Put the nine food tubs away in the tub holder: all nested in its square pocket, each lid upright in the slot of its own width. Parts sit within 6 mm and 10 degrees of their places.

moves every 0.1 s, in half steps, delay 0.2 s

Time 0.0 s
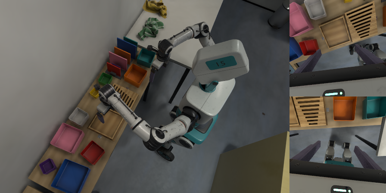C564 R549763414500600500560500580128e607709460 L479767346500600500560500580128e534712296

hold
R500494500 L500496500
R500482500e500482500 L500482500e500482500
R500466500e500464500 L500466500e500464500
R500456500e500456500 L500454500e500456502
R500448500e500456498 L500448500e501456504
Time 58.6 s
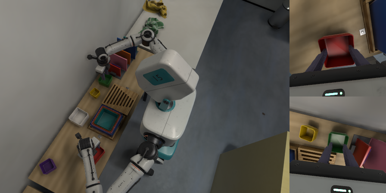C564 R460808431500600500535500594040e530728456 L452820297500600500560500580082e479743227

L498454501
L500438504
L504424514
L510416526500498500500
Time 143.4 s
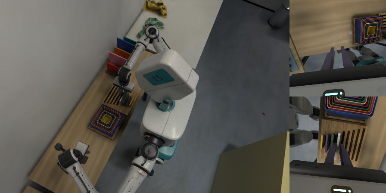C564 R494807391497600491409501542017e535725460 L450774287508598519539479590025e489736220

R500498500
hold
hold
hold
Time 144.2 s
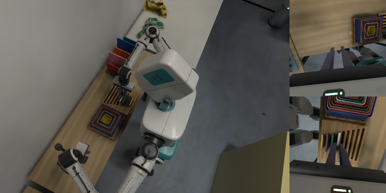C564 R494804391496600491409500542012e536724460 L450774287508598519539479590025e489736220

R495468513500510500500e517482508
R493484523500518500500
R488494532500526500500
R485498540498530501500
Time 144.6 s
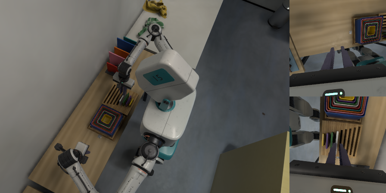C564 R493797394495600491413500549012e539720461 L450774287508598519539479590025e489736220

R485498544498534501500
R485498544501536502500
R485498544503534501500
R483498545500534500500
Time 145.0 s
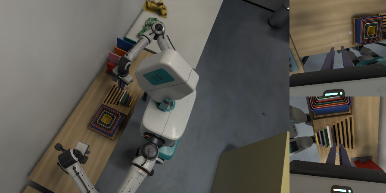C564 R490796404492599492428500570012e545721465 L451774287508598519539479590025e489736220

R484498547500536500500
R486498546501536502500e521496508
R485496544501534502500e518494505
R485496544501534502500e512498503
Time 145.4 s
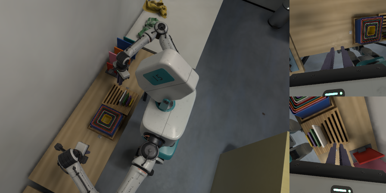C564 R486796414490599494450500587012e550721467 L450774287508598519539479590025e489736220

R483498545501534502500e513500505
R486498546500534500500e513500505
R486498546500536500500
R485498544501536502500
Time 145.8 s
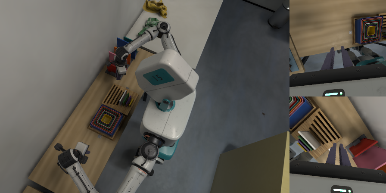C564 R483795424488599497475500597012e553721468 L450774287508598519539479590025e489736220

R485498544501534502500
R486498546501534502500
R486498546500534500500
R486498546500534500500
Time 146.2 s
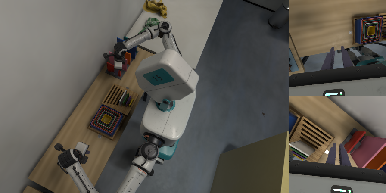C564 R480794434487599501502500600012e555721469 L450774287508598519539479590025e489736220

R485498544501536502500
R485496544501534502500e502492499
R487496539501530502500
R488498532501526502504
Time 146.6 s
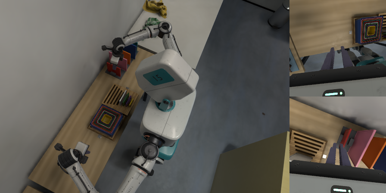C564 R476794444487599504529500596012e555721469 L450774287508598519539479590025e489736220

R492500526500518500500
R495500518500512500500
hold
hold
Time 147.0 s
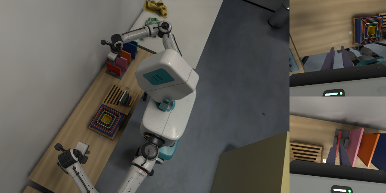C564 R474794450488599506543500590015e554721469 L450774287508598519539479590025e489736220

hold
hold
hold
R500510500
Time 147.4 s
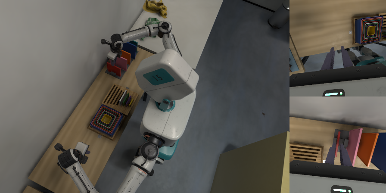C564 R474794450488599506543500590016e554721469 L450774287508598519539479590025e489736220

R500522500
R500532500
R500534500
R500532500
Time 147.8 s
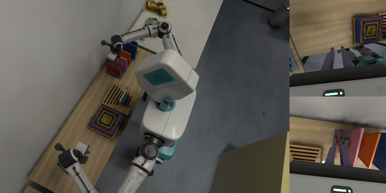C564 R474798450488599506543500590016e554723469 L450774287508598519539479590025e489736220

R500524500500500500484
R500514500
R500506500
hold
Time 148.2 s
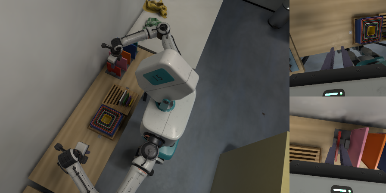C564 R474803450488599506543500590016e553725469 L450774287508598519539479590025e489736220

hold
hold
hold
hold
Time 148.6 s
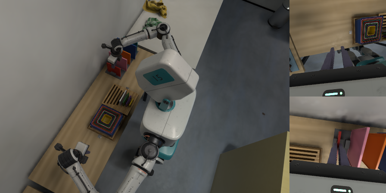C564 R474803450488599506543500590007e553725469 L450774287508598519539479590025e489736220

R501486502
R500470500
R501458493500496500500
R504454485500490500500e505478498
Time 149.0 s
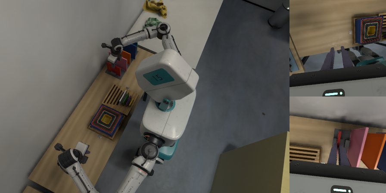C564 R474800450487599506543500590007e554724469 L450774287508598519539479590025e489736220

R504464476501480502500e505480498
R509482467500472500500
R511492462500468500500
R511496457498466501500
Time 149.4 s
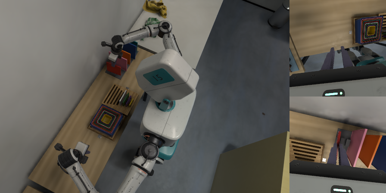C564 R476793445486599504530500595007e555721469 L450774287508598519539479590025e489736220

R511500456498464501500
R511500456500464500500
R512500455500464500500
R512500455498464501500
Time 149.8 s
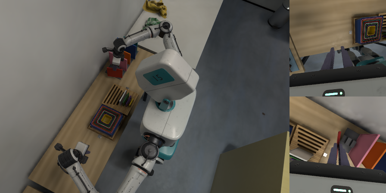C564 R478792436485599500503500600007e555721469 L450774287508598519539479590025e489736220

R512500455498464501500e497494497
R512500455498464501500
R511500456498464501500
R512500455500464500500
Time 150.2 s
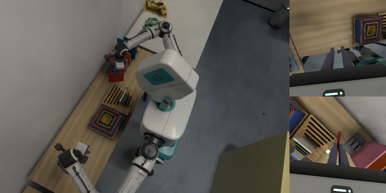C564 R481792425485599495475501597007e555721469 L450774287508598519539479590025e489736220

R512500455500464500500
R512500455498464501500
R512498455498464501500
R512498455500462500500
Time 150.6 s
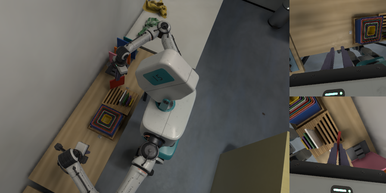C564 R484792415486599491449501586007e552721468 L450774287508598519539479590025e489736220

R513500457500462500500
R513500457498464501500e482494490
R513500457498464501500
R513500457498466501500
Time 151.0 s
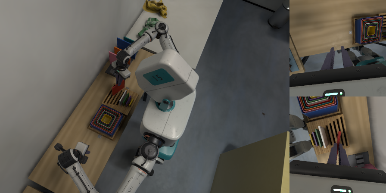C564 R487792405489599487426501568007e548721466 L450774287508598519539479590025e489736220

R512500459498468501500
R509500467501472502500
R507500477501480502500
R504500485498488501500
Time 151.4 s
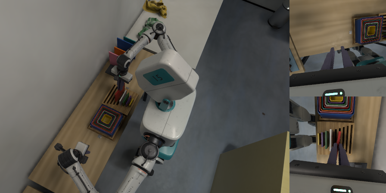C564 R489792397492599485412500547007e544720464 L450774287508598519539479590025e489736220

R503502492
R501506497500498500500
R500508500
hold
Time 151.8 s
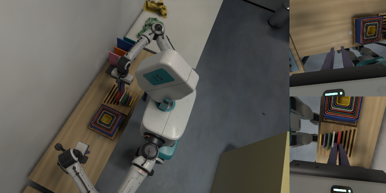C564 R490793394492598484409500542007e543721464 L450774287508598519539479590025e489736220

hold
hold
R499506498
R498512496
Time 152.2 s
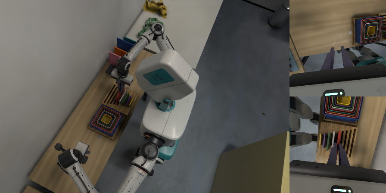C564 R490793395493598484409500542007e542721464 L450774287508598519539479590025e489736220

R498514496
R500512500
R502514504
R503516503
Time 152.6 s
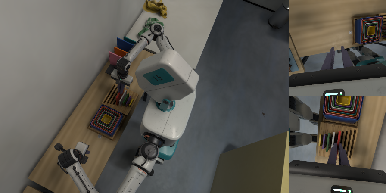C564 R490795394492598483409500542007e542722464 L451774287508598519539479590025e489736220

R503518501
R502520499
hold
R502512499
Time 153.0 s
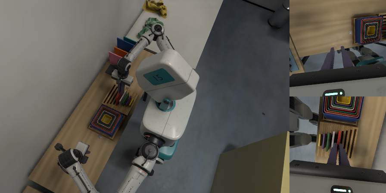C564 R490797395492598483409500542008e543723464 L451774287508598519539479590025e489736220

hold
hold
R499502498
R499494498
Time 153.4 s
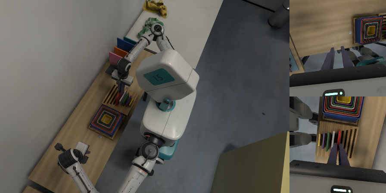C564 R490797395492598483409499542007e543723464 L451774287508598519539479590025e489736220

R499490498
R500486500
R500490500
R500494500
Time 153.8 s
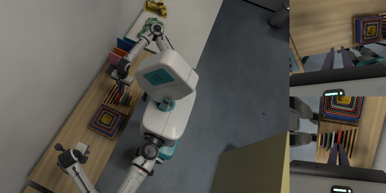C564 R490795394493598484409500542007e542722464 L450774287508598519539479590025e489736220

hold
hold
hold
R500490500e501488497
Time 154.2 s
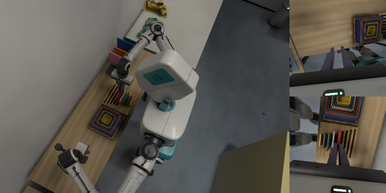C564 R490794394493598484409500542007e542722464 L450774287508598519539479590025e489736220

R500480500
R500480500504500498500
R500488500507500497500
R500494500511500495500
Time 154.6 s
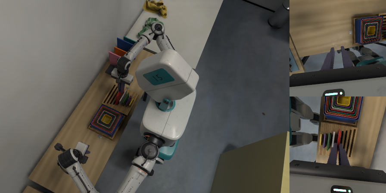C564 R490791395493599485409500542007e542720463 L451774287508598519539479590025e489736220

R500498500515500493500
R500500500513500494500
R500502500511500495500
R500508500
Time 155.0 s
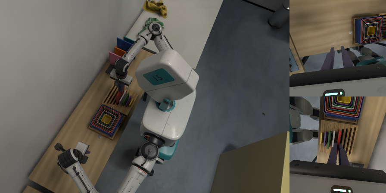C564 R490791394497600494409500542007e536716459 L450774287508598519539479590025e489736220

R500512500
R502510499
hold
R500502500
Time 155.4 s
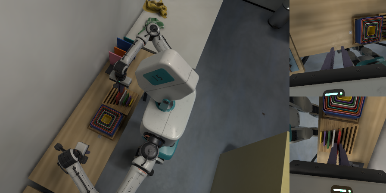C564 R490792394498600497409500542007e535717457 L450774287508598519539479590025e489736220

hold
hold
hold
hold
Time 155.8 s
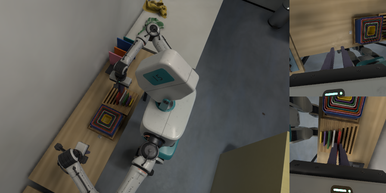C564 R490793394498600497409500542007e535717458 L450774287508598519539479590025e489736220

R499504498
R499506498
R500508500
R501508502
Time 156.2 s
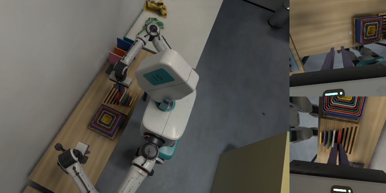C564 R490793394498600497409500542007e534717457 L450774287508598519539479590025e489736220

R502506504
R502508504
R501508502
R500504500
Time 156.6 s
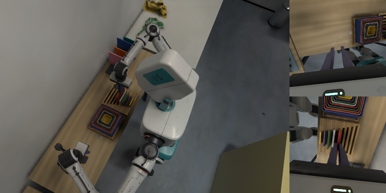C564 R490795395498600497409500542007e535718458 L450774287508598519539479590025e489736220

hold
hold
R497510497501500497500
R496522495503500497500
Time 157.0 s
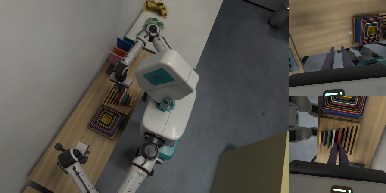C564 R490796395498600497409500542007e535719458 L450774287508598519539479590025e489736220

R496526495505500496500
R497522497505500496510e483500488
R497512499502500499505
R499500498500500500500
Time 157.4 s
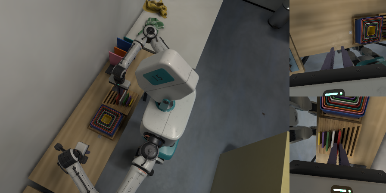C564 R490801394502600500409502542007e530720455 L450774287508598519539479590025e489736220

R500500500
hold
hold
hold
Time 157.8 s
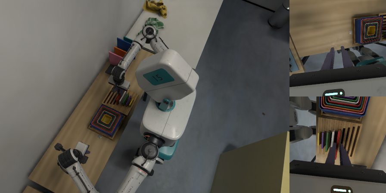C564 R489801394502600500409502542012e530720455 L450774287508598519539479590025e489736220

hold
hold
R500486500
R500470500
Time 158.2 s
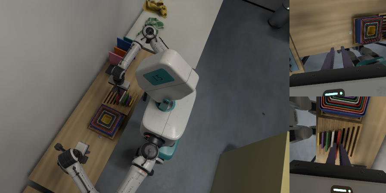C564 R489801394502600500409502542012e530720455 L450774287508598519539479590025e489736220

R500458504
R503454512500504500500
R504466529501512502500
R505482550499520503500
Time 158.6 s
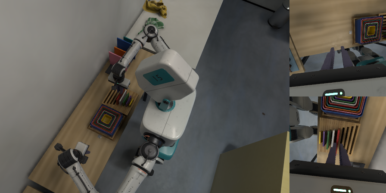C564 R490792395502600499410502543012e533716456 L450774287508598519539479590025e489736220

R508490571499528503500e559502539
R512492585499534503500e571502540
R512492589500534504500e574506537
R511490592500534504504e574510532
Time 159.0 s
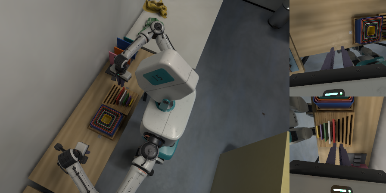C564 R491789410499600498420500561012e545716464 L450774287508598519539479590025e489736220

R511490592500536504500
R511490592500536504500
R512492593499536503500
R512492593501536502500
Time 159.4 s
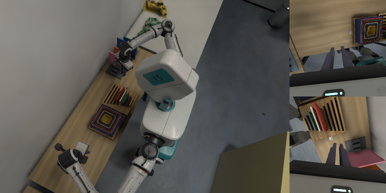C564 R494787430494600498440498580012e562720470 L450774287508598519539479590025e489736220

R511490592502536504500
R513490591500536504500e551506505
R512490593500536504500
R512490593500536504500
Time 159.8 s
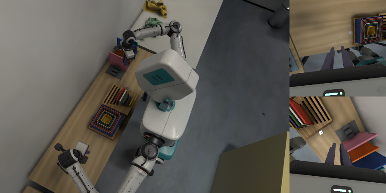C564 R496785451491600499465498594016e574723473 L450774287508598519539479590025e489736220

R511490592502536504500
R511490592502536504500
R511492592500536504500
R512492593500536504500
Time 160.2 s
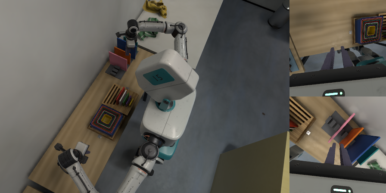C564 R499783472488599501492498600016e581726473 L450774287508598519539479590025e489736220

R512490593500536504500
R512490593500536504500
R514498593502534504500e496492500
R512506589502534504500
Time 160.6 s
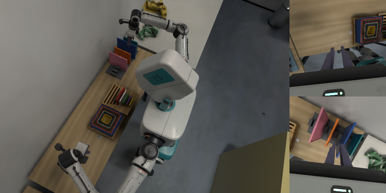C564 R501781493485599504520499598016e583727473 L450774287508598519539479590025e489736220

R508522575502530504500
R507540558501522502500
R505542535501512502500
R501532513
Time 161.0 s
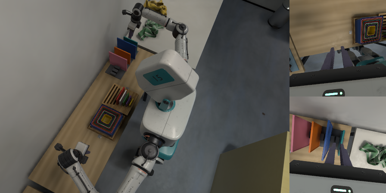C564 R504786510485599506541500591016e582727473 L450774287508598519539479590025e489736220

R499518503503502501500
hold
R500500500
hold
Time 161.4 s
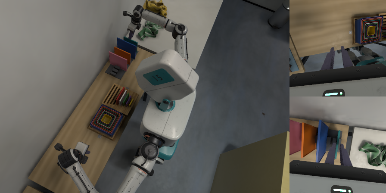C564 R504790512484598508544500590016e582729474 L450774287508598519539479590025e489736220

R500502500
R500510500
R500520500
R502530499
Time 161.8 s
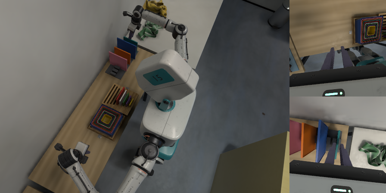C564 R504791512484598508544500590016e582729474 L450774287508598519539479590025e489736220

R502536499
R500532500
R500524500500500500484
R500514500
